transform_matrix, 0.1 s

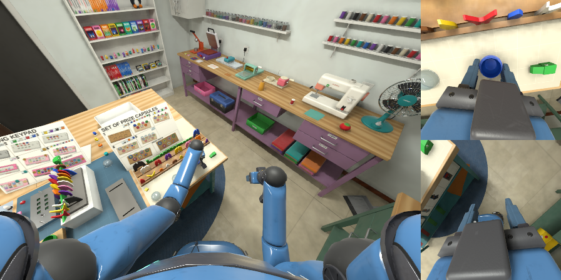R 431 -228 966, 41 0 -91, 1 -100 0, 63. L 613 91 847, 23 10 -97, 36 -93 -1, 49. Base. Head 0 49. Camera 109 0 1630, 66 0 -75, 0 -100 0
right matrix: 0.911 0.006 0.413 0.431 0.006 -1.000 0.003 -0.228 0.413 -0.001 -0.911 0.966; gripper: 0.063
left matrix: 0.903 0.364 0.229 0.613 0.352 -0.931 0.095 0.091 0.248 -0.006 -0.969 0.847; gripper: 0.049
base: 0.000 0.000 0.000
head: -0.002 0.849

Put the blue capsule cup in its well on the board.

left matrix: 0.903 0.364 0.229 0.613 0.352 -0.931 0.095 0.091 0.248 -0.005 -0.969 0.850; gripper: 0.047
head: -0.005 0.849
